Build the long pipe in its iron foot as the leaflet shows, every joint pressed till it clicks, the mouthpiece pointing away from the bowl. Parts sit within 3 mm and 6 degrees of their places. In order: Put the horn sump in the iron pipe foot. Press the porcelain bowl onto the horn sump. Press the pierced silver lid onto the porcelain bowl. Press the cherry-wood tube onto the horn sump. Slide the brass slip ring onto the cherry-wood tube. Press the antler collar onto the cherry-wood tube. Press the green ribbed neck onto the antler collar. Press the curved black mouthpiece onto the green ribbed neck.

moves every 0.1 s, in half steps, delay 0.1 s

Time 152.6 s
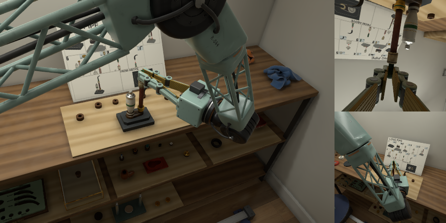C542 R495628433418499558442500418012e506531353

R500490500
hold
hold
hold
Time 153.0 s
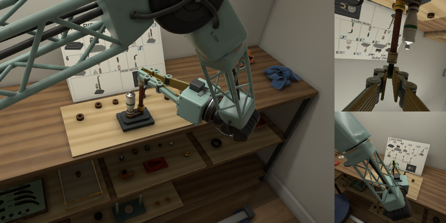C542 R495627433418500558442500418012e506529352

R500504500
R500510500500500500515
hold
hold
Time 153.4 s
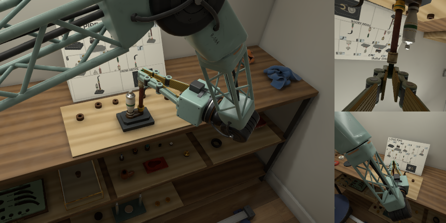C542 R495628433418500557443500418012e506530353

hold
hold
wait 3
R500486500
R500468500
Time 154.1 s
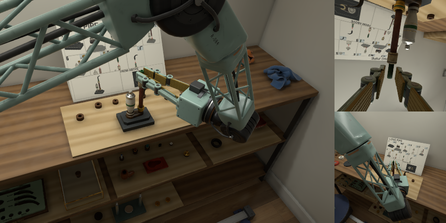C542 R495628433418500558442500418027e506530352

R498444507499498493500
R499430520499498484500
R498442542497492467500
R498470564495486450503
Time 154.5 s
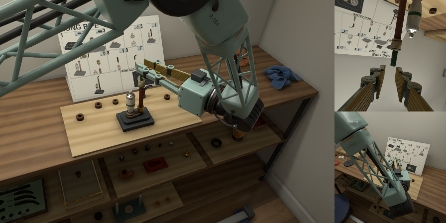C542 R495618435418504557443503418027e502520352

R496494579494480440500
R496504582496478439504
R496510582494474440500
R498512581493472442500
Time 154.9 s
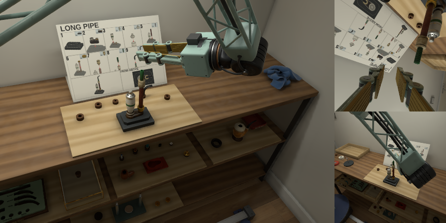C542 R494614449418536545459519411031e489507360

R498514578490468444500
R498522572490464447500
R499542561488460448500
R498564545487458453500
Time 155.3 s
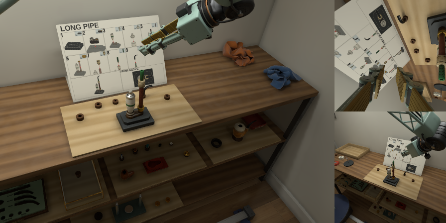C542 R494618467432571519496523403031e473507380

R499590525485458457500
R501608510482458462500
R500610500483462469500
R500604500486470475500
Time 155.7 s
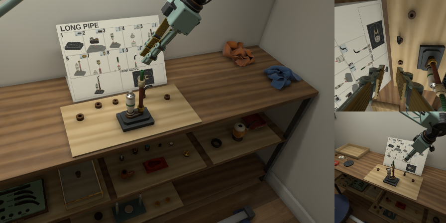C542 R494634471449586495527511404031e467515392

R500586497491482484500
R500568497495492491500
R501548499
R500532500
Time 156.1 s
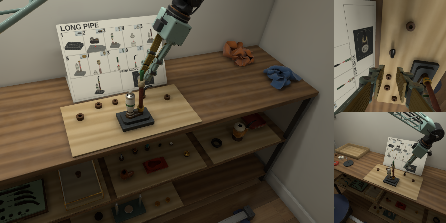C542 R494652471460590482542500409031e463527401

R500514500
hold
hold
hold
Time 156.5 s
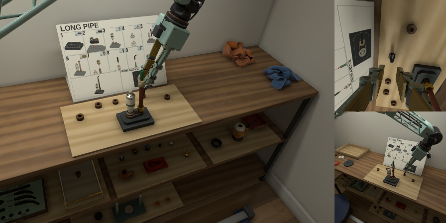C542 R494656472461590482542500409031e463529402

R500512497501500499500
R500526497
R501542499
R501552499
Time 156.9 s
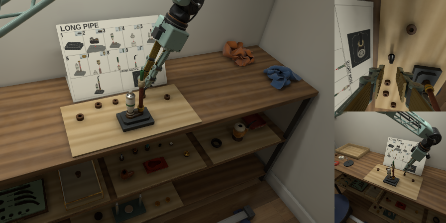C542 R494658471462591482542500409031e463529402

R501554499
R500548500
R500534500
R499524499
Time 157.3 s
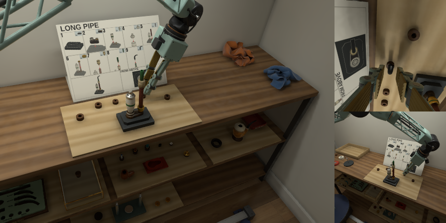C542 R494669471461590482542500409031e465536403

R500510500
hold
hold
R500500500500500497469
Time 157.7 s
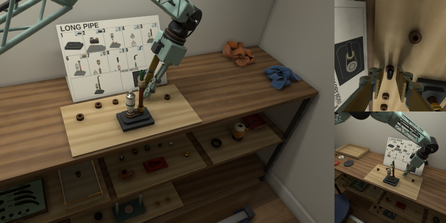C542 R494672471461591482542500409031e465537404

hold
hold
hold
hold
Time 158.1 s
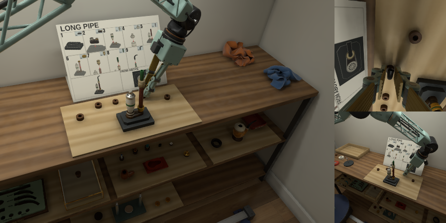C542 R494672471463591482542500409014e464537404

hold
hold
hold
R500486500
R500470500
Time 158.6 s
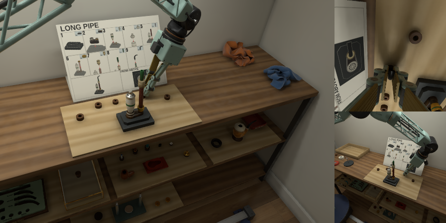C542 R494671471462591483542500409011e464536404

R500442500
R501426499
R499404493
R499392484
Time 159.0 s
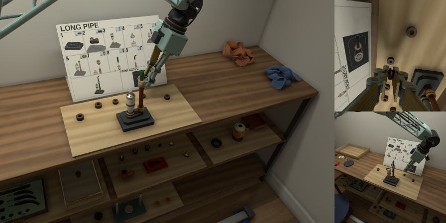C542 R494656470463591483542500409011e462525401

R499386472
R501390456
R499400439
R499406428
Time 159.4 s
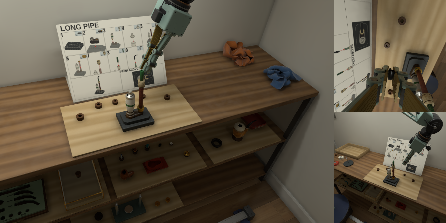C542 R494634462464592484541500409011e459505392

R498412421499498501500
R498418421
R498428426
R499438436
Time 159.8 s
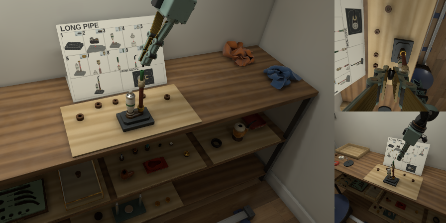C542 R494617446464592485542502409011e456485378

R501452448
R501468459
R498492474
R498510489
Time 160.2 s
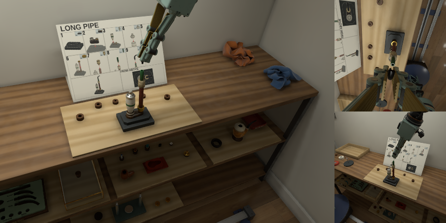C542 R494610437463592484542501409011e454478372

R500514497
hold
hold
R500500500501500499500
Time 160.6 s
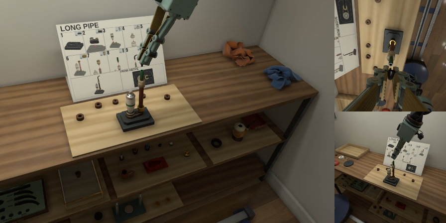C542 R494611436463591483542500409011e455480373

R500500500
hold
R500500500
R500508500499500499500
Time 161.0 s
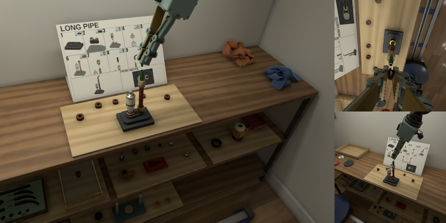C542 R494611436464592483542500409011e455479373

R499516501499500496500
R499522501
R500520500500498497500
R500516500
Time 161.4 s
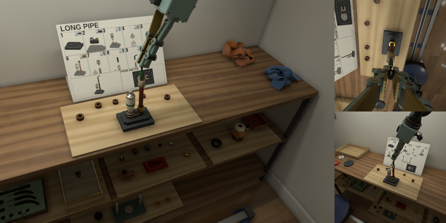C542 R494615436465592482543499410011e455480374

R500512500
hold
hold
hold
R499510499
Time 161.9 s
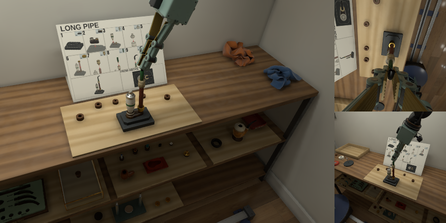C542 R494616436465592482543499410011e455481374

R500516500
R500520500
R500522500
hold
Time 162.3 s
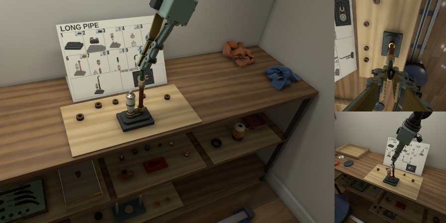C542 R494617436465592482543499410011e455481374

hold
R497506500
R497500500
R499494499
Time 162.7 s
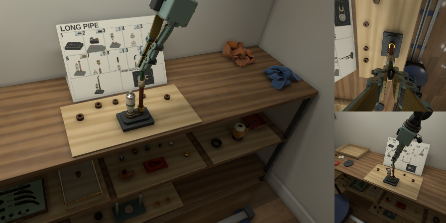C542 R494618436465592482543499410011e455481375

R500490500
R500490500
hold
hold
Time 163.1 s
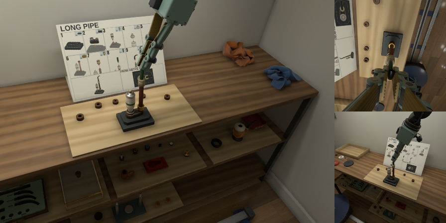C542 R493617436466592483543499410011e454480374

hold
R500506500
R500512500500500500515
R500510500
hold
